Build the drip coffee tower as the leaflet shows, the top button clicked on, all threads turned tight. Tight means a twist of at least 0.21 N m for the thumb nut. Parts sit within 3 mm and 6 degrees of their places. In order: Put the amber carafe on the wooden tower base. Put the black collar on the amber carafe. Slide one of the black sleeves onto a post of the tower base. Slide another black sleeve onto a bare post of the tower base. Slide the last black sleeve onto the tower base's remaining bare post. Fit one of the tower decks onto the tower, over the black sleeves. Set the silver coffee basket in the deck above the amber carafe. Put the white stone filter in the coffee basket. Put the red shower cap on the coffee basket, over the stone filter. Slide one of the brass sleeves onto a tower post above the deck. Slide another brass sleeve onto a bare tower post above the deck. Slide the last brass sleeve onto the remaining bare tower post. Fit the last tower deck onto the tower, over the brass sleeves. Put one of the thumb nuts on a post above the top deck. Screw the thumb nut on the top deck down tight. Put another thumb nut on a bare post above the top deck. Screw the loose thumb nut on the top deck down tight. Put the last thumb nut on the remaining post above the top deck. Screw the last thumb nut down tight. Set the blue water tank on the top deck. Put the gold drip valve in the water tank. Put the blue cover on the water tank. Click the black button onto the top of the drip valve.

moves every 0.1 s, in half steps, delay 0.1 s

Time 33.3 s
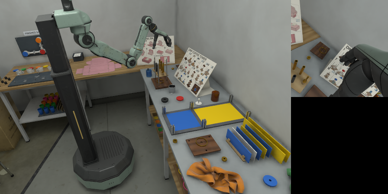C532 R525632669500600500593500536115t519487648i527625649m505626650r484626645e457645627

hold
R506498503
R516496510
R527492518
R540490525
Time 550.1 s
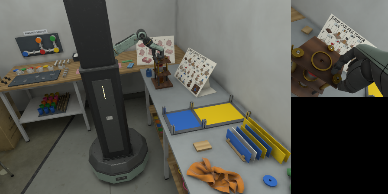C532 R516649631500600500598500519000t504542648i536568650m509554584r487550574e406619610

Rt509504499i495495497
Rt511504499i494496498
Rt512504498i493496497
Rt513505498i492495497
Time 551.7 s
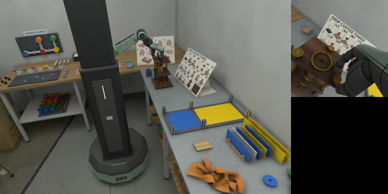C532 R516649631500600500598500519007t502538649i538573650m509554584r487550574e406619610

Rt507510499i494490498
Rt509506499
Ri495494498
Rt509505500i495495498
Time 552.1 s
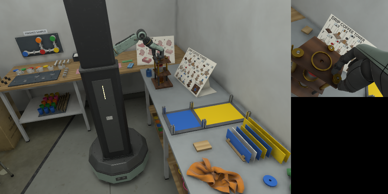C532 R516649631500600500598500519000t504542648i536568650m509554584r487550574e406619610

Rt510504499i494496497
Rt512504499i494496498
Rt513505498i493495497
R500500500t513506498i493494498
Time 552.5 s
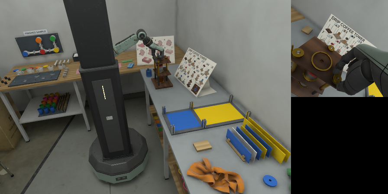C532 R516649631500600500598500519006t508538648i531572651m509554584r487550574e406619610

Rt512507498i493493498
Rt511509498
Rt506500500i496501500
Rt504498499i498502499
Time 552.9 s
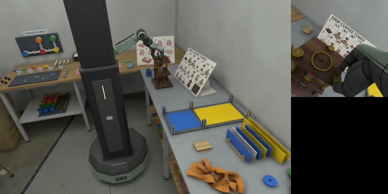C532 R516649631500600500598500519011t518535649i522576651m509554584r487550574e406618610

Rt502496499i499504499
Rt498497499i501503499
Rt491499500i508501500
Rt484504500i514496500
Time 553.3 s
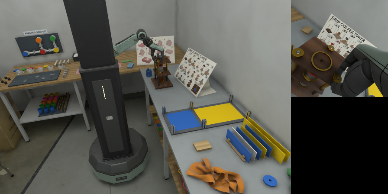C532 R516649631500600500598500519016t519531648i521579650m509554584r487550574e406619610

Rt483509500i516492500
Rt489510500i510491500
Rt498510500i502492499
Rt506510499i496491498
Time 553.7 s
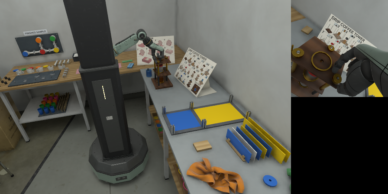C532 R516649631500600500598500519004t501540648i539571650m509554584r487550574e406619610

Rt508509499i494491498
Rt508505500i495494499
Rt508505500
Rt510504500i495495498
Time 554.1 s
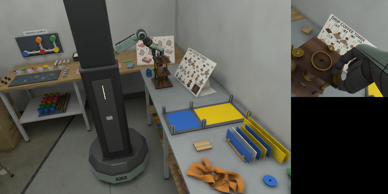C532 R516649631500600500598500519000t504542648i535569651m509554584r487550574e406618610

Rt511504499i494496497
Rt513504498i493496497
Rt514505498i493495497
Rt513507498i493494498
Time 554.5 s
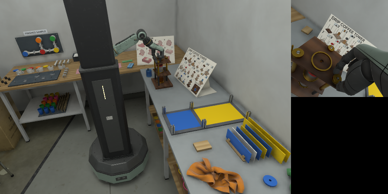C532 R516649631500600500598500519007t509537648i529573650m509554584r487550574e406619610

Rt512508498i494493498
hold
Rt505499500i498501500
Rt503496499i499504499
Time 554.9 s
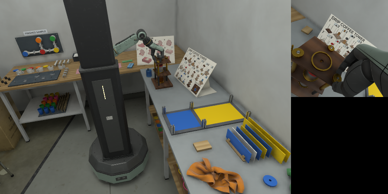C532 R516649631500600500598500519011t519535649i521576651m509554584r487550574e406619610

Rt500496499
Rt494498500i504502500
Rt487502500i512498500
Rt483507500i516494500
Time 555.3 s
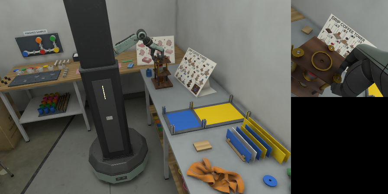C532 R516649631500600500598500519016t517531648i523579650m509554584r487550574e406619610

Rt485510500i513492500
Rt494510500i506492500
Rt503510500i498491499
Rt508510499i494490498
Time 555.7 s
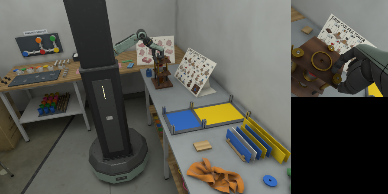C532 R516649631500600500598500519002t502541648i538570650m509554584r487550574e406619610

Rt509506499
Ri496494498
Rt509504499i495495497
Rt510504499i494496497
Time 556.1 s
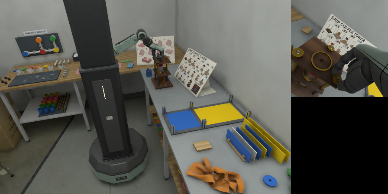C532 R516649631500600500598500519000t504542648i535569650m509554584r487550574e406619610

Rt512504499i493496498
Rt513505499i493495498
Rt513506498i493494498
Rt512508497i493493497
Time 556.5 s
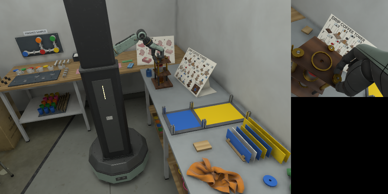C532 R516649632500600500598500519008t511536649i528574651m508554584r487550574e406619610

Rt511509497
Rt506500500i497501500
Rt503498500i499503500
Rt501496500i499505500
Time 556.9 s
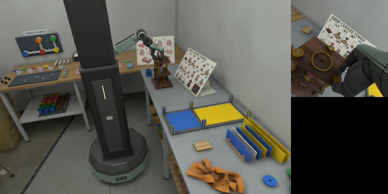C532 R516649631500600500598500519012t520534649i521576650m509554584r487550574e406619610

Rt497497500i502503500
Rt490500500i509500500
Rt484505500i516495500
Rt484509500i516491500
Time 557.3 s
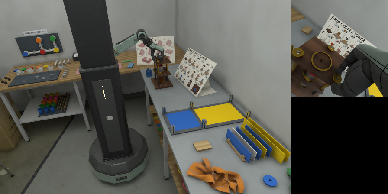C532 R516649631500600500598500519016t514532649i526579651m509554584r487550574e406619610

Rt491510499i509491499
Rt499510499i500491498
Rt506510499i495491498
Rt508509499i494491498
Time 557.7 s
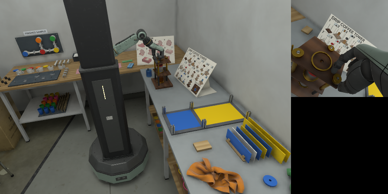C532 R516649631500600500598500519000t503542648i537568649m509554584r487550574e406619610

Rt508506500i495494499
R500502500t508505499i495495498
Rt510504499i495495498
Rt512504499i494496498
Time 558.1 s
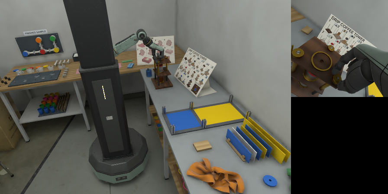C532 R516649632500600501598500519001t504541648i534569650m509554584r487550574e406618610

Rt513504499i493496498
Rt513506498i492495497
Rt513507498i493494497
Rt512509497i495492497
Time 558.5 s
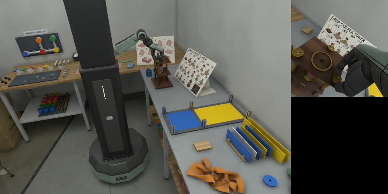C532 R516649631500600501598500519009t513536648i526575651m509554584r487550574e406619610

hold
Rt504499500i498502500
Rt502496500i499505500
Rt500496500i500504500
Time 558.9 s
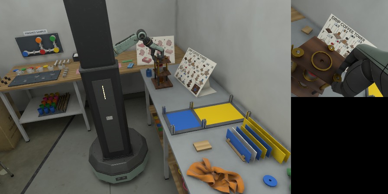C532 R516649631500600500598500519012t520534648i521577650m509554584r487550574e406619610

Rt493498500i506502500
Rt486503500i513497500
Rt482508500i516492500
Rt487510500i512491500
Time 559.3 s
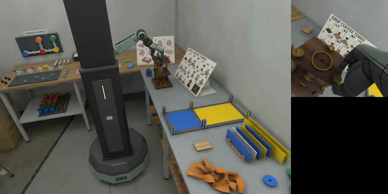C532 R516649631500600500598500519014t511533649i530578651m509554584r487550574e406619610

Rt496510499i504491499
Rt504510499i497491498
Rt508509499i494491498
Rt509506500
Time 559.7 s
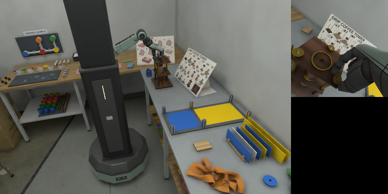C532 R516649631500600500598500519000t503543648i537568650m509554584r487550574e406619610

Rt508505500i495494498
Rt509504499i495495497
Rt511504499i494496498
Rt512504498i493496497
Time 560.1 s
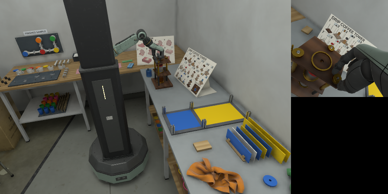C532 R516649631500600500598500519002t505541648i534570650m509554584r487550574e406619610

Rt513505498i492495497
Rt513506498i493494498
Rt512508498i494493498
Rt510509498
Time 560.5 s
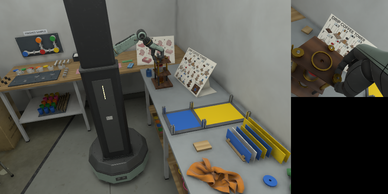C532 R516649631500600500598500519010t515535648i524575651m509554584r487550574e406619610

Rt505500500i497501500
Rt503497500i499504500
Rt501496499
Rt496497499i504503499
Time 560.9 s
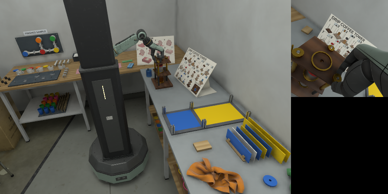C532 R516649631500600500598500519014t521533649i521578651m509554584r487550574e406619610

Rt488501500i510499500
Rt483506500i515494500
Rt484510500i514491500
Rt492510499i507491499
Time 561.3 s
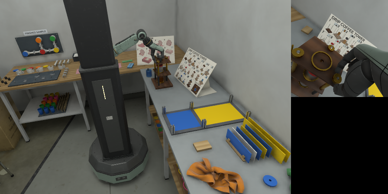C532 R516649631500600500598500519011t507534648i534576651m509554584r487550574e406619610

Rt501510500i499491499
Rt508509499i495491498
Rt509506500i495493498
Rt509505500
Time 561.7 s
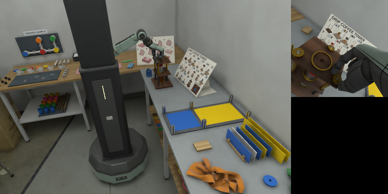C532 R516649631500600500598500519000t503543648i536568650m509554584r487550574e406619610

Ri495495498
Rt510504499i494496498
Rt512504499i493496498
Rt513504498i493495497
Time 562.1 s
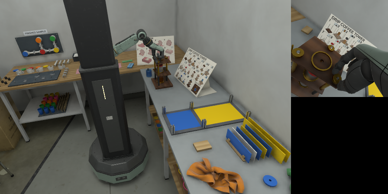C532 R516649631500600500598500519003t506540648i532571651m509554584r487550574e406619610

Rt514506498i493494497
Rt513507497i493493497
Rt511509498
Rt506500500i497500500
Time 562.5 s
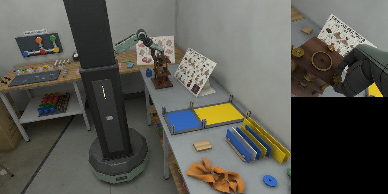C532 R516649631500600500598500519010t517535648i523575650m509554584r487550574e406619610

Rt503499500i498503500
Rt502496500i499505500
Rt498497499i501503499
Rt491499500i508501500
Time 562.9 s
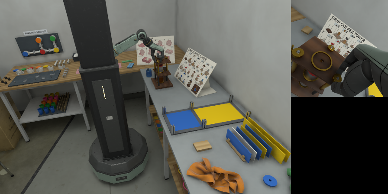C532 R516649631500600500598500519015t521532649i521579650m509554584r487550574e406619610

Rt484504500i514496500
Rt483509500i516492500
Rt489510500i510491500
Rt498510499i502491499
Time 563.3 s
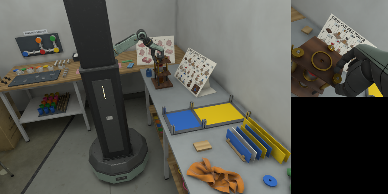C532 R516649631500600500598500519008t503537649i537574650m509554584r487550574e406619610

Rt506510499i496491498
Rt508509499i494491498
Rt508505500i495494499
Rt508504499
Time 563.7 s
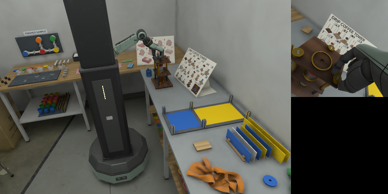C532 R516649631500600500598500519000t504543648i536569650m509554584r487550574e406619610

Rt510504499i495495497
Rt511504499i494496497
Rt512504499i492496497
Rt513505498i492495497
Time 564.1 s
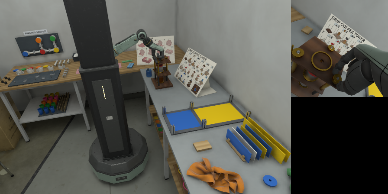C532 R516649631500600500598500519005t507539648i531572650m509554584r487550574e406619610

Rt513507498i493494498
Rt512508498i495492498
Ri497492498
Rt505499500i498501500
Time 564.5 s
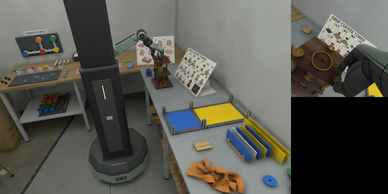C532 R516649631500600500598500519010t518535649i522576651m509554584r487550574e406619610

Rt503497499i499504499
Rt501496499
Rt494498500i505502500
Rt487502500i512498500
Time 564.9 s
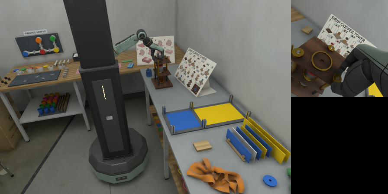C532 R516649631500600500598500519015t521532648i521579650m509554584r487550574e406619610

Rt482507500i516494500
Rt485509500i513492500
Rt494509500i505492500
Rt503510500i498491499
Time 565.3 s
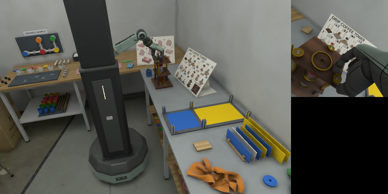C532 R516649631500600500598500519006t501538648i538573650m509554584r487550574e406619610

Rt508510499i494490498
Rt509506499i495493498
Ri496494498
Rt509504499i495495498
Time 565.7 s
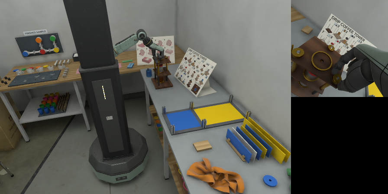C532 R516649631500600500598500519000t504542648i535569650m509554584r487550574e406619610

Rt510504499i494496498
Rt512504499i493496498
Rt513505498i493495497
Rt513506498i493494497
